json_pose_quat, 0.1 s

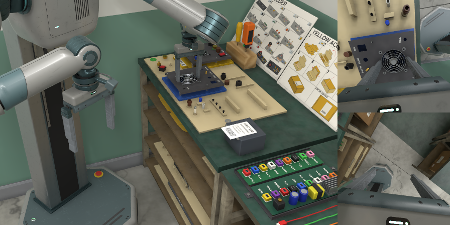R 467 -232 300, 0 0 -100, 0 -100 0, 128. L 217 543 61, 0 0 -100, -47 -88 0, 90. Base. Camera 1230 -819 1027, -52 64 -57, 77 64 1
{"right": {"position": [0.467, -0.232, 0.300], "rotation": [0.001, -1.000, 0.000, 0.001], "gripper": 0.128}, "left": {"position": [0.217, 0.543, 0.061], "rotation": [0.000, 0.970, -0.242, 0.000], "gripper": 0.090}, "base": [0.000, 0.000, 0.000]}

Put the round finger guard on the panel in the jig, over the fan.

{"left": {"position": [0.218, 0.544, 0.060], "rotation": [0.000, 0.970, -0.242, -0.001], "gripper": 0.100}}
